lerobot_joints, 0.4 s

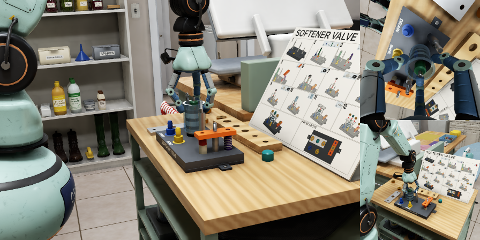R joints -13 13 120 -2 40 8, 382 93 98, 0 1 -100, 99 12 0, 50, tips 0 -33 146, 29 16 146, -28 16 146. Torso joints 286. Base. Camera 174 -890 340, 16 95 -26, 98 -19 -5
{"j1.pos": -13.2, "j2.pos": 13.1, "j3.pos": 120.2, "j4.pos": -2.0, "j5.pos": 39.7, "j6.pos": 7.6, "grip.pos": 35, "thumb_x.pos": 0.0, "thumb_y.pos": -32.9, "thumb_z.pos": 145.9, "index_x.pos": 29.2, "index_y.pos": 16.0, "index_z.pos": 146.0, "middle_x.pos": -28.0, "middle_y.pos": 15.9, "middle_z.pos": 145.9, "t1.pos": 286.0, "forward.pos": 0.0, "left.pos": 0.0, "turn_left.pos": 0.0}

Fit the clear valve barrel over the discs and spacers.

{"j1.pos": -13.2, "j2.pos": 14.2, "j3.pos": 120.6, "j4.pos": -2.1, "j5.pos": 38.1, "j6.pos": 7.7, "grip.pos": 25, "thumb_x.pos": 0.0, "thumb_y.pos": -18.9, "thumb_z.pos": 140.7, "index_x.pos": 10.3, "index_y.pos": 4.1, "index_z.pos": 138.0, "middle_x.pos": -10.9, "middle_y.pos": 5.2, "middle_z.pos": 139.5, "t1.pos": 286.0, "forward.pos": -0.2, "left.pos": 0.0, "turn_left.pos": 0.0}
